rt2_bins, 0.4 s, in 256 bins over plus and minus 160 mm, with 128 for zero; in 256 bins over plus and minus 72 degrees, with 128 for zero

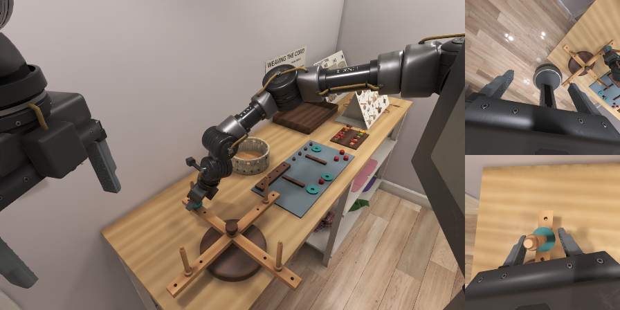R 698 -203 920, 49 -10 -86, -20 -98 0, 61. L 588 236 1352, 0 0 -100, 0 -100 0, 110. Camera 367 357 1552, 25 -78 -58, -96 -28 -5

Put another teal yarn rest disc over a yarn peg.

0 128 128 187 128 128 128 113 128 128 128 128 128 128 0
